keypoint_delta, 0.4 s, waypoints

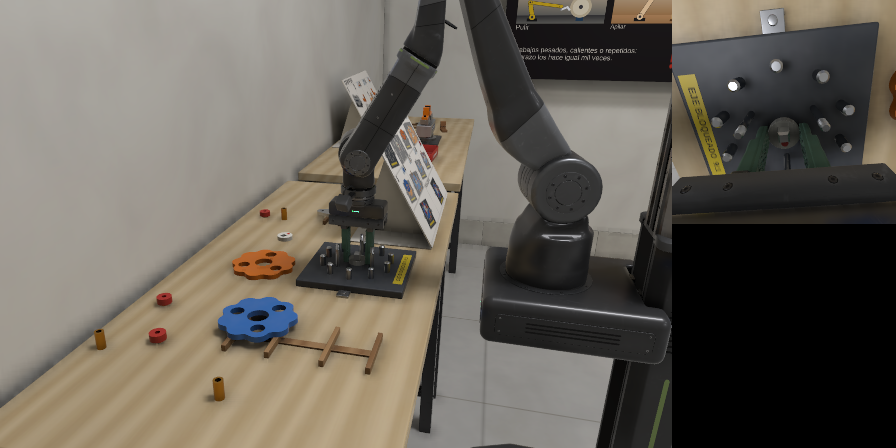R 43 462 1036, 0 100 1, -96 0 27, 35. Base. Camera 494, 0 35 94, 100 0 0

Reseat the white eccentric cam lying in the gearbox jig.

R500502500489500503512500497 B500500500
